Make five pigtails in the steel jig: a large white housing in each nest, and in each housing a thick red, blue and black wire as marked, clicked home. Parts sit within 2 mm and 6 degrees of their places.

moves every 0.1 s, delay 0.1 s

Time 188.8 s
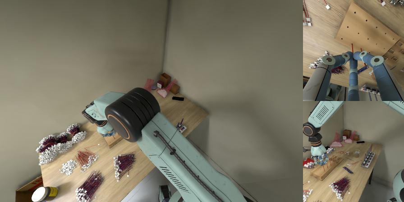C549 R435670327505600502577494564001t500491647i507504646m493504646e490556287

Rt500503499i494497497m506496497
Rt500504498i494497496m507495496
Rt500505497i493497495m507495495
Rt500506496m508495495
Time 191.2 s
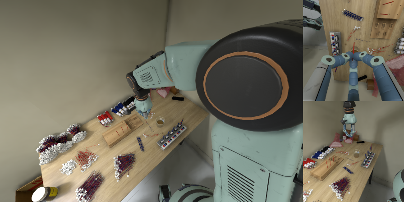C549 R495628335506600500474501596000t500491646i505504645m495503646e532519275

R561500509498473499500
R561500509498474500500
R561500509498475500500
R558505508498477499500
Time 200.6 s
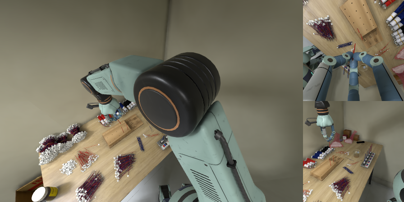C549 R455627331505600503537496593000t500492647i505504646m495504646e512529279

R559498503497472499500
R560501503497471499500
R561501503497470499500
R560501503497470499500
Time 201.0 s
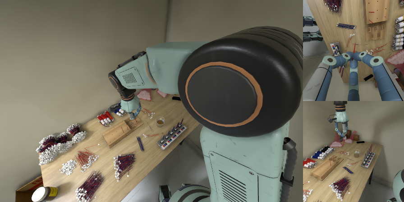C549 R480625333506600501495499600000t500492647i505504646m495504646e527520275

R560500503498471499500
R560500503498471499500
R560502503497472498500
R558511503497472498500
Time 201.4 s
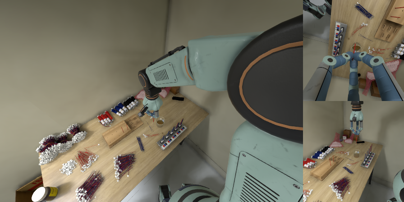C549 R507625334505600501452502588000t500492647i505504646m495504646e539515270

R553522503498473499500
R541536502498475499500
R530548501498476499500
R518553502498478499500
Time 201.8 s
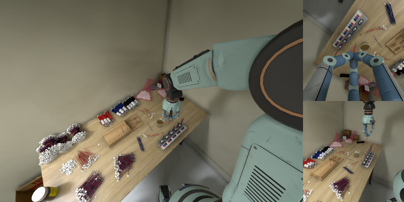C549 R529634334506600500421505561000t500492647i505504646m495504646e544515272

R509551501498482500500
R504543500499488500500
R501530499500493500500
R500516499
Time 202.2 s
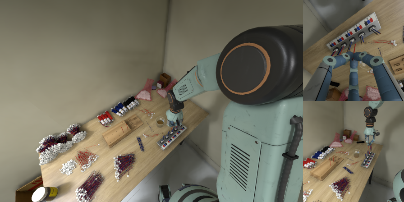C549 R534655335507600498408507538000t500492647i505504646m495504646e543523286

hold
hold
hold
R502501503501500496500
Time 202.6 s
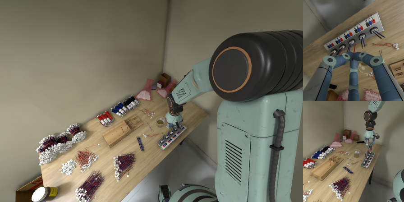C549 R534659335507600499407507535000t500492647i505504646m495504646e542525289

R504502505501500494500
R503504504501500496500
R501506502
R500507500
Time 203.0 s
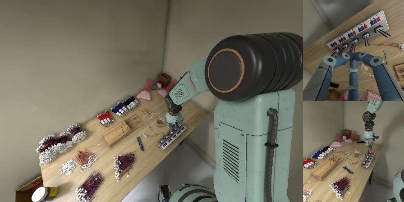C549 R536661336512599500407512535000t500492647i505504646m495504646e541526290

R500507500
hold
hold
hold
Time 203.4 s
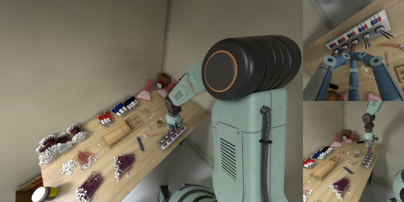C549 R536663336513599500407512535000t500492647i505504646m495504646e540528292

hold
hold
R500503500
R501506500
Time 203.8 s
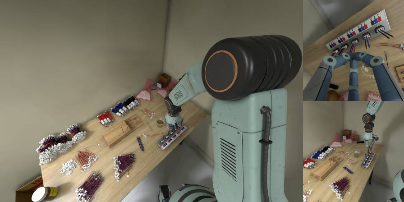C549 R536663336512599500407512535000t500492647i505504646m495504646e540528292

R501507500
R500506500
R500505500
hold
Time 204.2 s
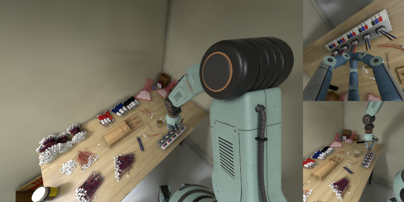C549 R536665336513599500407512535000t500492647i505504646m495504646e540529293

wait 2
Rt500500499i501500500m499500500
Rt500501500
Rt500498500i503501500m497501500
Rt500496500i504502500m496502500
R500499500t500493499i507503500m494503500
R499494500i505502500
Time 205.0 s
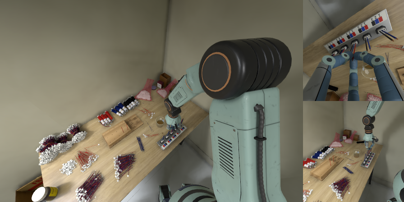C549 R536666336513599500407512535004t500489647i508505646m492505646e540529294

R495483499500503500500t500498500i503501501
R488473499501508500500i501501501m499501501
R470475500503519501500t500501500
R452484501503530502500
